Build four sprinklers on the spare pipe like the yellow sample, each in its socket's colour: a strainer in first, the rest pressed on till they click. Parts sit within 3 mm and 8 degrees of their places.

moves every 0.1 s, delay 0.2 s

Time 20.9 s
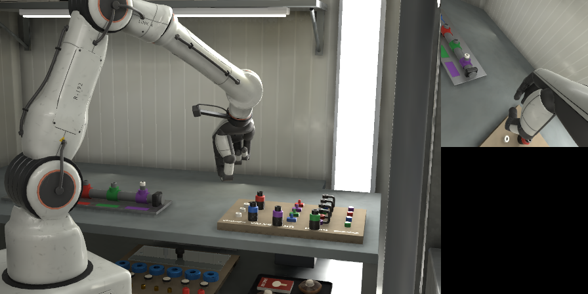C511 R511601625499600500480500598012t525543654i525591657m509562605r486557594l470555585e450494538

R513502497499499499500
hold
R500499499
R499499499
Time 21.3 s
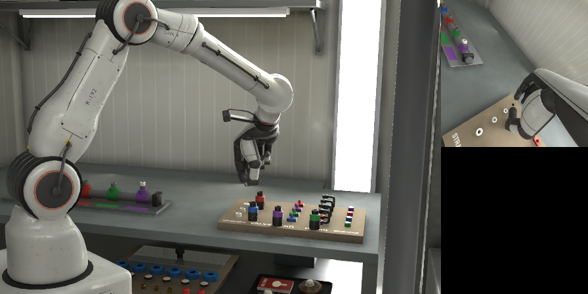C511 R521603623499600499475500597012t525543654i525591657m509562605r486557594l470555585e456497540

hold
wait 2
R499498500
hold
hold
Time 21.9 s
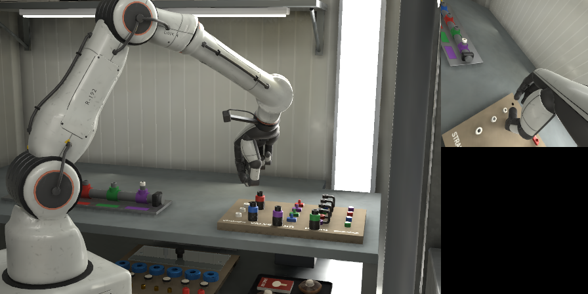C511 R521603623500600499476501597012t525543654i525591657m509562605r486557594l470555585e455497540

hold
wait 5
R499508499
R499518498t500501501i500498500
R499525498t500503500i500498499m499500499r500500499l500500499
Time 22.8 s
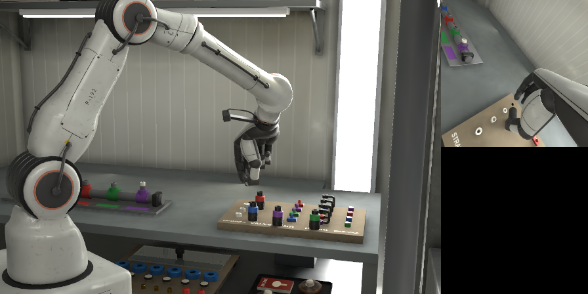C511 R521604623500600499476501597012t525543654i525591657m509562605r486557594l470555585e456497540

R499525498t500503500i500498500m499500500r500499500l500501500
R499520498t500501500i500499500
R500514498t500503499i500497499m500500499r500500498l500500499
R500506499t499500500i500498500m500500501r500501500l500499500
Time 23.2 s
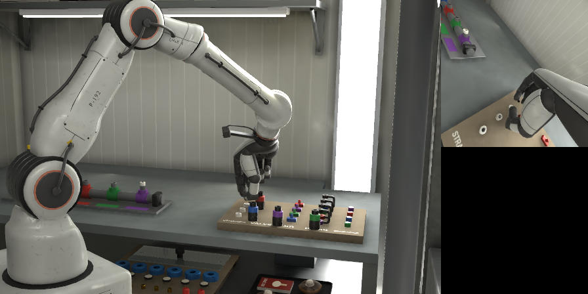C511 R521615623500600499476501597008t525546654i525589656m509562605r486557594l470556585e459500542

Rt500500499i500498500m500500501l501500500
Rt501503499i501495499m500500498r500500498l501501498
Rt500504500i500496500m500500501r500499500l501500500
Rt500503501i501496500r500500501
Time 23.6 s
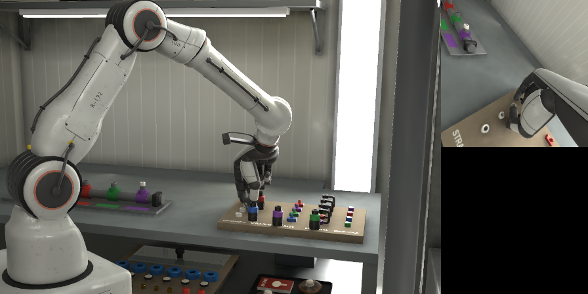C511 R521616623500600499476501597005t525547653i525586656m509562604r486557593l470556584e460500542

R499500499t499502501i500496501
Rt500502500i501495500
Rt500503500i500495500
Rt500504500i500495500
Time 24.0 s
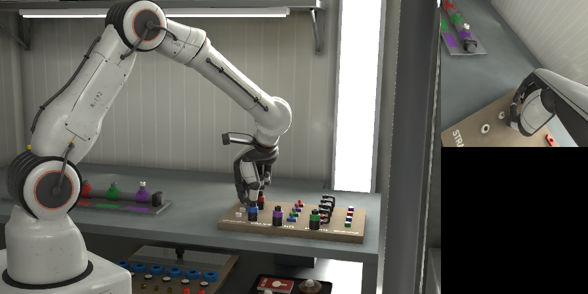C511 R521617623500600499476501597000t524551654i526581657m509561606r486557594l470555584e460500542

Rt500501499i500497498m500501499r500500499
Rt501505497i501494496m500500496r500500496l500501497
Rt501508495i502491494m500499495l501500496
Rm500500495r500500496l501501496
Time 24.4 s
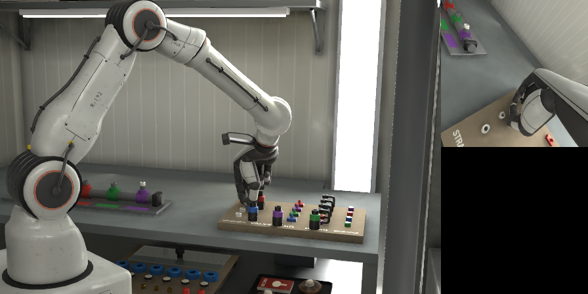C511 R521616623500600499476501597000t524551655i526580657m509562604r486557592l470556584e459500542

Rt501510496m500500495r500500496l501501496
Rm500500496r500500496
Rm500500496r500501496l500501497
Rt501510495m500500496r500501496l500501497
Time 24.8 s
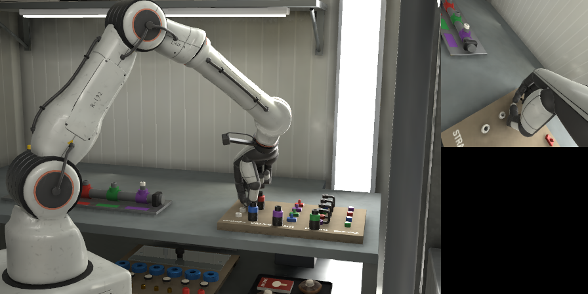C511 R521616623500600499476501597000t524551655i526580657m509561597r486557587l470557578e460500542

Rm500500496r499501496l500501497
R500498500m500500496r499501496l500501497
R500496500
R499494499m500502498r500502498l500501498
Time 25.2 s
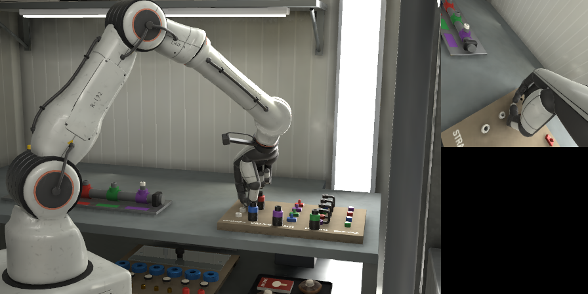C511 R521616623500600499476501597000t524551655i526580657m509561592r486558582l469558574e460500542

R499491499
R499488499
R494483501i501491496m500501499r499502499
R486481502500502500500
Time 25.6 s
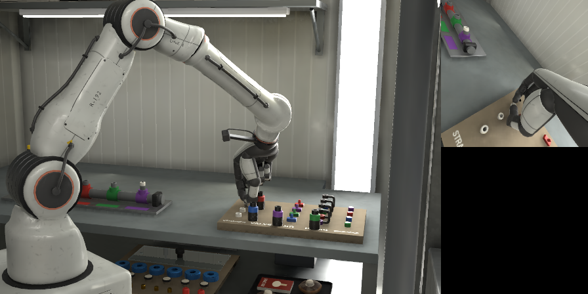C511 R521613623500600499476501597000t524551655i526580657m509563590r486560580l469559572e458499542

R472480505500505500500
R459480508500507500500
R449483510500509500500
R442486512500510500500
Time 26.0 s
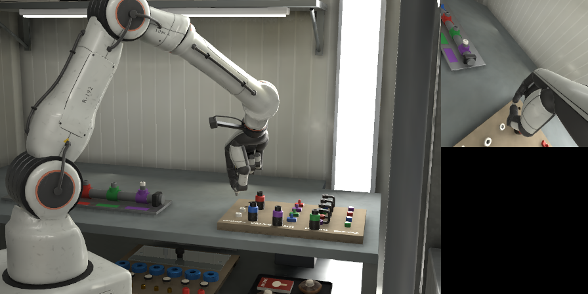C511 R509605625500600499482501598000t524551655i526580657m509564589r485561580l469559572e447493537

R440487512500510500500
R440487512500510500500
R441487511500510500500
R441488511501510501500
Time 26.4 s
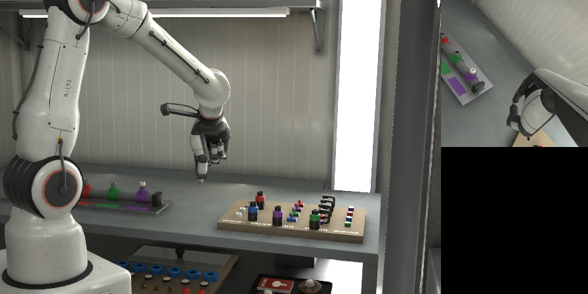C511 R483599631501600499498501600000t524551655i526580657m509564589r485561580l469559572e430487528

R447489510501509501500
R453490509500508501500
R456491509500508501500
R457494509500507501500
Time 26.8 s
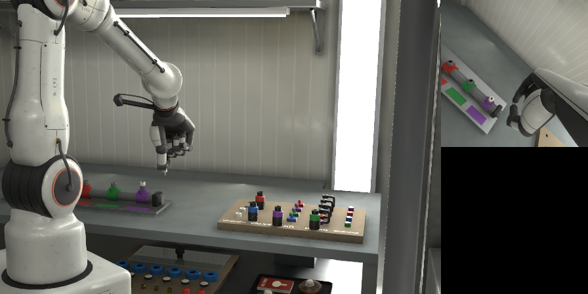C511 R460594636501600499512500599000t524551655i526580657m509564589r485561580l469559572e420485519

R459495509501507501500
R460498508501507501500
R459504507500506501500
R464509507500505501500
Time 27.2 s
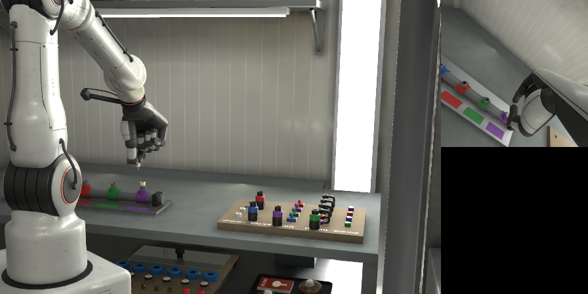C511 R441593640501600500523500597000t524551655i526580657m509564589r485561580l469559572e418485515

R474511505
R485509502500502501500
R495504500
hold
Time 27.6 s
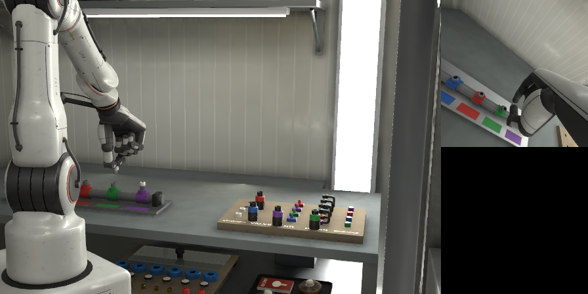C511 R429597643500600499528500596000t524551655i526580657m509564589r485561580l469559572e419485518

R501499499
hold
hold
hold
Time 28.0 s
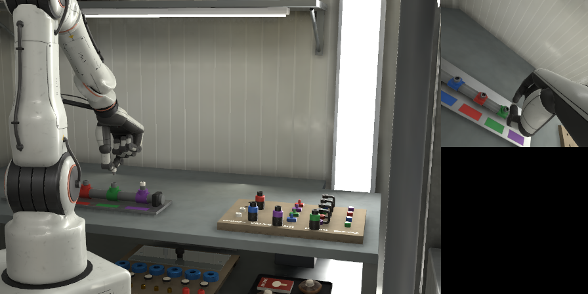C511 R428597643500600500528501596000t524551655i526580657m509564589r485561580l469559572e419485518

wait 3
R500500499
R500503499
R500505499
R500505499
R500504499
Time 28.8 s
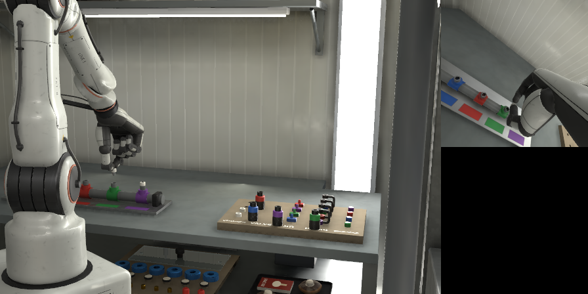C511 R428598643500600499528501596000t524551655i526580657m509564589r485561580l469559572e419485519

R501505499
R501505499
R501504498
R500504498
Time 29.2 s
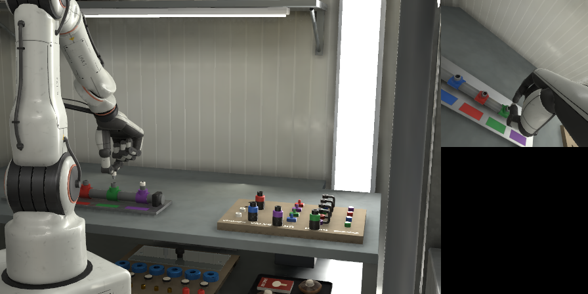C511 R428601643500600499528501596000t524551655i526580657m509564589r485561580l469559572e419485520

R500504499
R500504499
R501504499
R501504499
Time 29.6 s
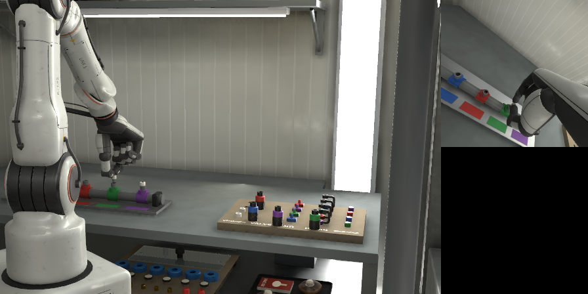C511 R428603643500600499528501596000t524551655i526580657m509564589r485561580l469559572e419485521

R501503499
R500503499
R500503499
R501502499
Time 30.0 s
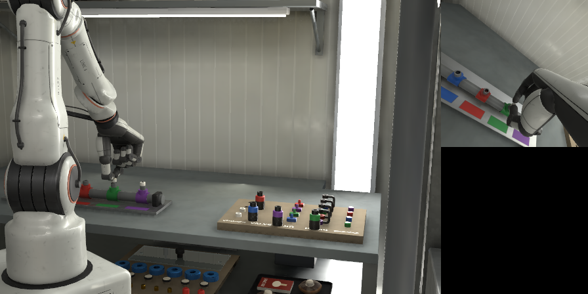C511 R428605643500600499528501596000t524551655i526580657m509564589r485561580l469559572e419485522

hold
hold
Rt501509496i502492496
Rt500504498i500497498
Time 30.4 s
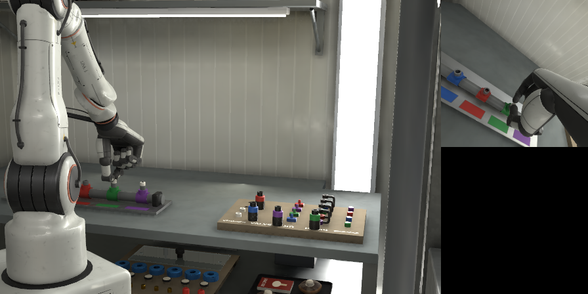C511 R428605643500600500528501596000t524551655i526580657m509564589r485561580l469559572e419485522

Rt500499500i500501500
hold
Rt500497500i500502500
R500499499t500497500i499503500
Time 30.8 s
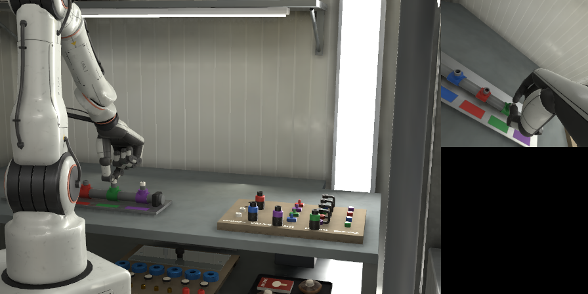C511 R428606642500600499528501596001t524550655i526580657m509564589r485561580l469559572e419485523

Rt500495500i499507500m500498507r501497504l501497504
Rt500497500m500499508r501496506l500498504
Rm500500508r500500507l501498508
Ri500501499m500500508r500499505l501499506
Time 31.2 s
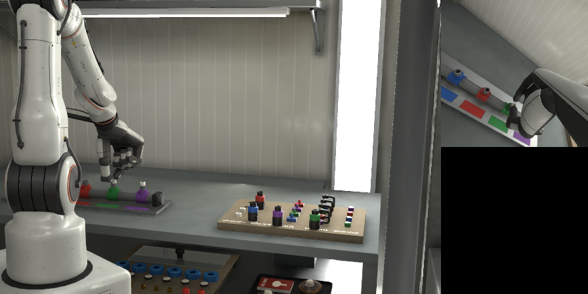C511 R428606642500600499528501596007t524546655i525587657m509562595r486558583l469557575e419485522

Rm500500503r500500503l500500503
R501498499m500500503r500500503l500500502
R501496499i500499500m500500503r500500503l500500502
R500493499r500500503l501499503
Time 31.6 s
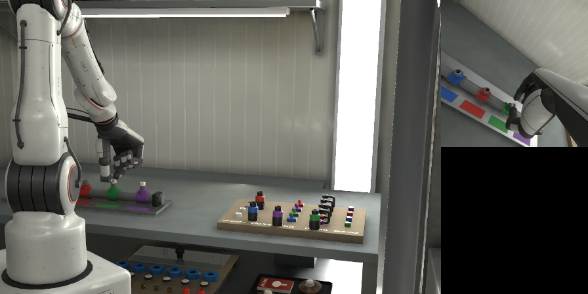C511 R428605642500600499528501596009t524545655i525588656m509563601r486558589l469556581e419485522

R500491499t501498500i500502500m499500503r500500503
R505488498500497500500r500499502
R512485495500495500500t500498500m500500501r500499502
R517488493500493500500
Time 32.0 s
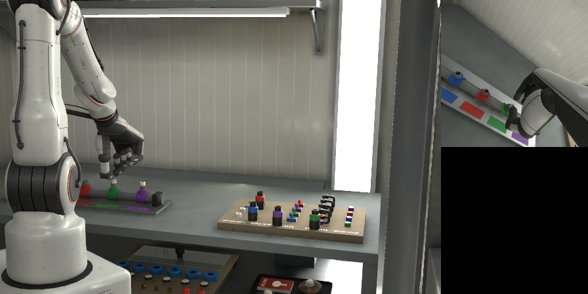C511 R429602642500600500526501596011t525544655i525590656m509562605r486558593l470555584e419485520

R519492492500491500500
R521496492500490500500
R522496492500490500500
R522497492500490500500
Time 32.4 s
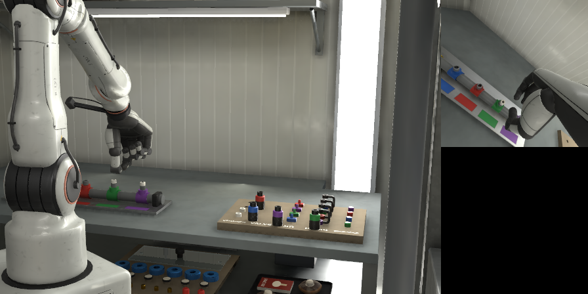C511 R437598639500600500514500599012t524543655i525590657m509562605r486557594l470555584e419485517

R523498491500490500500
R525500491500489500500
R526501491500488500500
R526501490500488500500
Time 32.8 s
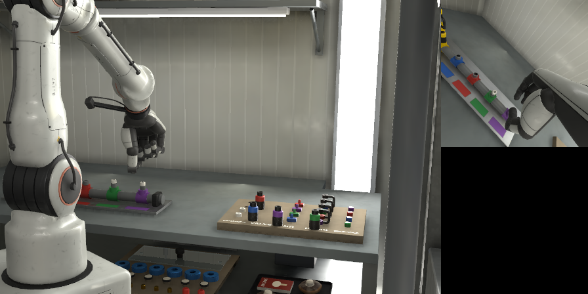C511 R447597636500600500498500600012t524543655i525590657m509562605r486557594l470555584e420485518

R532500488500486500500
R538501486500483500500
R543501485500481500500
R550502482499478500500
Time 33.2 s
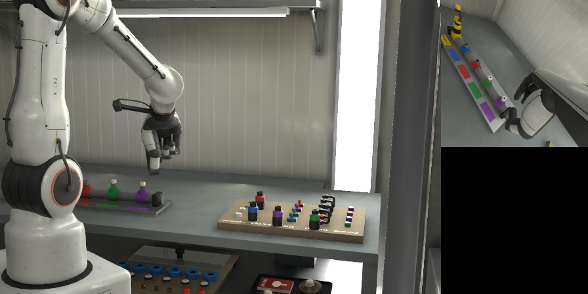C511 R461598631500600501477499597012t524543655i525590657m509562605r486557594l470555584e424486523

R556503480499475500500
R558504479499474500500
R558504479499474500500
R557504480498475500500
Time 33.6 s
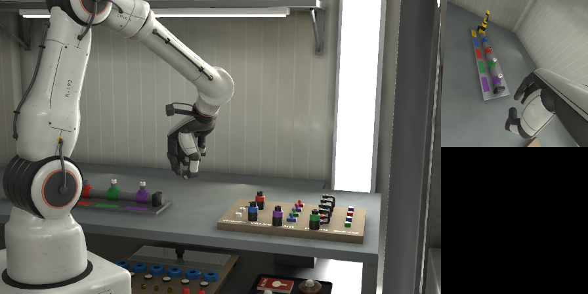C511 R485599623500600501443499582012t524543655i525590657m509562605r486557594l470555584e440490535

R555505480498477500500
R548506482498481500500
R539506485498486499500
R528506489498491499500
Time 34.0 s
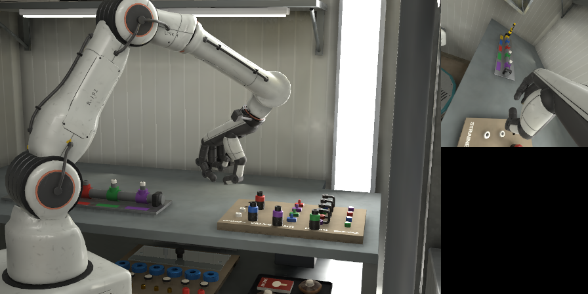C511 R508601615499600502419498558012t524543655i525590657m509562605r486557594l470555584e460501544

R517505493498495499500
R508503496
hold
hold
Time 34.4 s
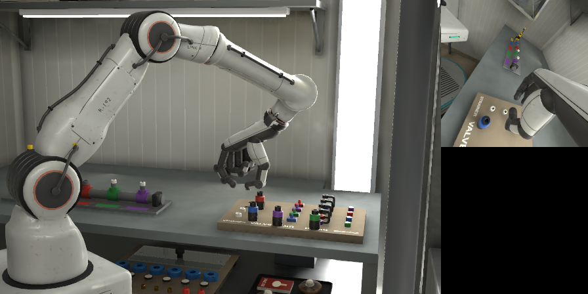C511 R517603612499600501414499551012t524543655i525590657m509562605r486557594l470555584e467506546

hold
hold
hold
hold
hold
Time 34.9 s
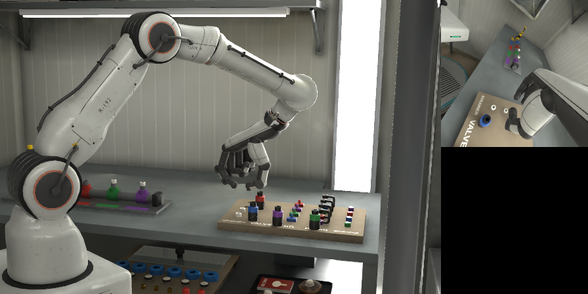C511 R517603612500600500414500551012t524543655i525590657m509562605r486557594l470555584e466506546

hold
R500508500
R500517500t500501500
R500524500t500504499i500498499m500500499r500500499
R500524500t500503500i500498500m500500501r499500500
R499520499t500501500i500499500m500500501
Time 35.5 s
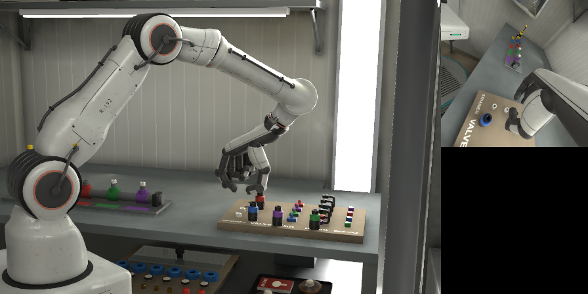C511 R517608612499600500414500551011t524544655i525590656m509562605r486557594l470555584e468508548

R499513499t500502499i500497499m500500498r500500498l500500499
R499506499t501506497i501493497m500499495r500500496l501500496
R500501499t500498500i500500501m500500501r500500501l500500501
R500499499t500501500i500499500m500500501r500500501l500500501
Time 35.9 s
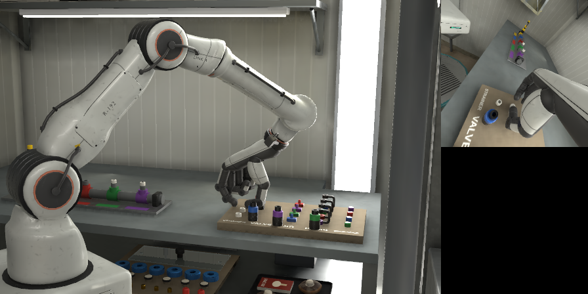C511 R517616612499600499414500551006t525547654i525587656m509562604r486557593l470555583e470510549

Rt500499502i500500502m500501503r500500502l500500503
Rt499503501i500496500
Rt499504501i500496501
Rt500504500i501495500
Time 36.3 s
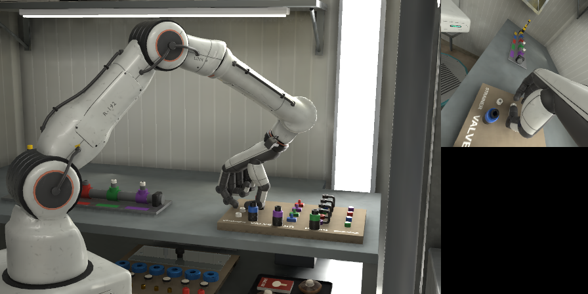C511 R517616612500600500414500551004t525548654i525585657m509562605r486557593l469555584e470510549

Rt500503500i500495500
Rt500503500i500495500
Rt500500499i500498499l501500499
Rt501504497i501495496m500500497r500501497l501500497
